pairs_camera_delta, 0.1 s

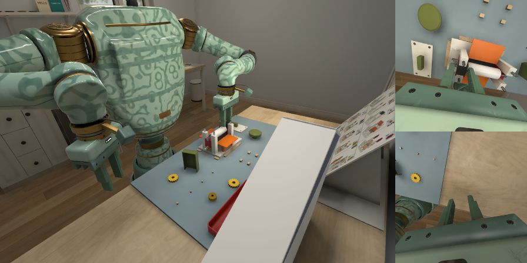R -193 109 427, 7 87 49, -21 49 -85, 31. L 117 -41 770, 7 87 49, -66 40 -63, 31. Base. Camera 450, -7 -87 -49

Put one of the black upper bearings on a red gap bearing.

R: position x=+0 y=+0 z=+0 | L: position x=+0 y=+1 z=+1 rotation rx=+0.3 ry=-0.1 rz=+0.0 grip=+2 | base forward=+0 left=+0 turn_left=+0.0
